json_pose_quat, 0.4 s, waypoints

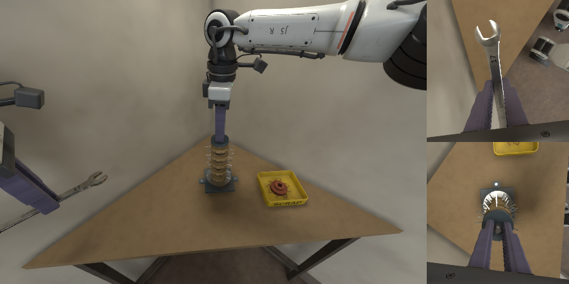R 525 -83 225, 0 0 -100, -96 27 0, 16. L 359 290 221, 0 0 -100, -80 -60 0, 17. Base. Camera 155 -12 506, 76 -11 -64, -14 -99 0
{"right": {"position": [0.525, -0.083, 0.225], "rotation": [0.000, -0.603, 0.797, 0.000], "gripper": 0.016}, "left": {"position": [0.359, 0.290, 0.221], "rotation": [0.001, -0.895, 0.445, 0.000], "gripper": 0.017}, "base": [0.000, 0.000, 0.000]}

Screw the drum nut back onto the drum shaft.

{"right": {"rotation": [0.000, -0.574, 0.819, 0.001], "gripper": 0.027}, "left": {"position": [0.359, 0.290, 0.222], "gripper": 0.000}}
